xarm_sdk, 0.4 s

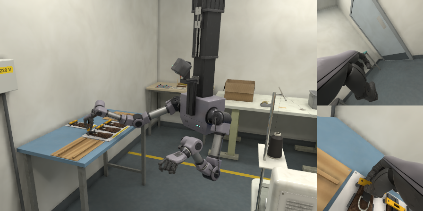R 644 -587 56, 0 0 -100, 54 -84 0, 11, tips 15 31 125, 21 56 126, 5 59 125, -12 43 56, -28 40 50. L 548 301 71, 47 0 -88, -88 0 -47, 23, tips 15 -20 108, 23 -72 109, 5 -44 74, -11 -40 66, -27 -37 60. Base. Camera 1239 1197 773, -56 -78 -28, -82 58 1
right.set_servo_cartesian([643.5, -587.3, 56.2, 179.9, 0.0, 32.5])
right.set_gripper_position(100)
right.move_thumb(14.8, 31.2, 124.5)
right.move_index(21.2, 55.7, 125.7)
right.move_middle(5.0, 59.2, 124.7)
right.move_ring(-11.8, 42.9, 56.1)
right.move_little(-27.8, 40.4, 50.4)
left.set_servo_cartesian([548.5, 301.2, 71.4, -152.0, -0.1, -90.0])
left.set_gripper_position(204)
left.move_thumb(15.2, -20.0, 108.1)
left.move_index(23.2, -72.1, 109.4)
left.move_middle(5.0, -43.8, 74.0)
left.move_ring(-11.3, -39.8, 66.1)
left.move_little(-27.0, -37.4, 59.7)
base.move(0.0, 0.0, 0.0)

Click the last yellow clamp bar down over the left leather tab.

right.set_servo_cartesian([641.9, -589.5, 47.4, 180.4, -0.5, 26.9])
right.set_gripper_position(4)
right.move_thumb(17.6, 52.4, 117.4)
right.move_index(20.2, 42.1, 119.9)
right.move_middle(5.0, 51.6, 121.4)
right.move_ring(-11.7, 43.0, 56.1)
right.move_little(-27.6, 40.5, 50.3)
left.set_servo_cartesian([548.5, 301.3, 71.5, -152.0, -0.1, -90.0])
left.set_gripper_position(205)
left.move_thumb(14.9, -20.1, 108.4)
left.move_middle(5.0, -43.8, 74.1)
left.move_ring(-11.6, -39.8, 65.5)
left.move_little(-27.2, -37.3, 59.7)
